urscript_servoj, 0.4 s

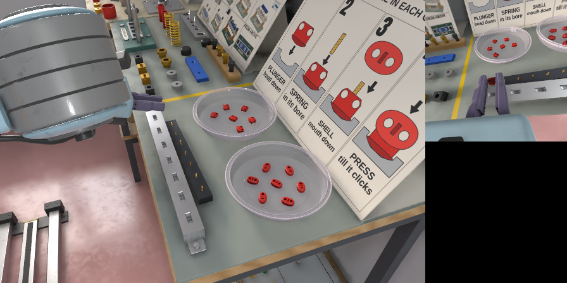R joints 15 75 62 131 64 -122 166, 559 198 62, 94 0 -34, 2 -100 6, 15. Torso joints 496. Base. Camera 499 -358 445, 22 72 -66, 95 -31 -2
servoj([0.2645, 1.3049, 1.0810, 2.2785, 1.1220, -2.1229, 2.8917])
rq_move(203)
set_torso([0.496])
set_base([0.000, 0.000, 0.0000])

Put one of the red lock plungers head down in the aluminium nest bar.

servoj([0.2905, 1.5967, 1.1106, 2.2691, 0.9931, -2.6144, 3.0288])
rq_move(236)
